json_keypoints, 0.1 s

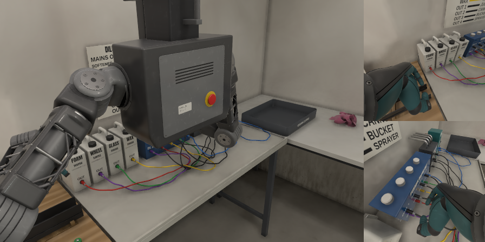R 448 -255 205, 39 33 -86, 4 -94 -35, 18, tips 16 24 106, 17 70 108, 7 43 72, -10 40 65. L 300 274 248, -20 -41 -89, -98 8 18, 11, tips 17 -29 106, 17 -66 108, 7 -43 74, -10 -40 66. Base. Camera -588 515 789, 68 -62 -39, -69 -73 -3
{"right": {"points": [401.1, -295.1, 307.7, 447.2, -237.2, 211.4, 448.7, -272.8, 198.2], "thumb": [16.1, 23.9, 106.1], "index": [16.8, 70.4, 107.9], "middle": [6.7, 43.4, 72.4], "ring": [-9.9, 40.1, 64.6]}, "left": {"points": [324.0, 322.5, 355.5, 285.4, 274.8, 251.2, 315.4, 272.5, 245.7], "thumb": [16.9, -28.9, 106.2], "index": [17.4, -65.5, 107.7], "middle": [6.7, -43.3, 74.0], "ring": [-10.0, -40.4, 65.9]}, "base": [0.0, 0.0, 0.000]}

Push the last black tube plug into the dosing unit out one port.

{"right": {"points": [384.4, -295.0, 338.9, 430.0, -233.9, 243.6, 431.7, -275.6, 228.0], "thumb": [15.7, 19.6, 106.7], "index": [16.1, 73.7, 107.7], "middle": [6.7, 43.4, 74.4], "ring": [-9.9, 40.2, 64.9]}, "left": {"points": [324.1, 322.5, 355.7, 285.3, 274.9, 251.4, 315.7, 272.6, 245.8], "thumb": [16.5, -28.9, 106.3], "index": [17.2, -65.4, 107.6], "middle": [6.7, -43.7, 73.5], "ring": [-10.0, -40.4, 65.4]}, "base": [0.0, 0.0, 0.001]}
